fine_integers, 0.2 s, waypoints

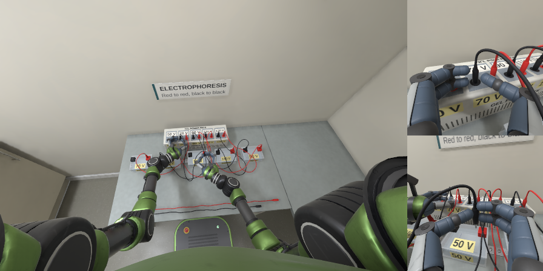R 495 -46 991, 98 21 -1, 21 -98 7, 6, tips 0 -11 128, 12 11 131, -12 12 131. L 638 95 950, 95 -30 -11, -31 -95 -8, 18, tips 0 18 130, 12 -17 131, -12 -17 131. Base. Camera 104 -7 1777, 55 -5 -84, -9 -100 0
49533,-4592,99102,-21412,-3054,-21450,563,0,-1130,12798,1152,1085,13052,-1152,1202,13125,63794,9536,95024,21941,-4234,19899,1752,0,1765,12974,1152,-1703,13061,-1151,-1691,13066,0,0,0

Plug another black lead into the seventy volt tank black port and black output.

49421,-4559,99135,-21411,-3056,-21455,0,0,-768,12569,1152,824,12861,-1152,892,12996,63182,9753,95331,21764,-4259,20028,1722,0,1756,12974,1151,-1709,13070,-1151,-1663,13051,-13,4,2
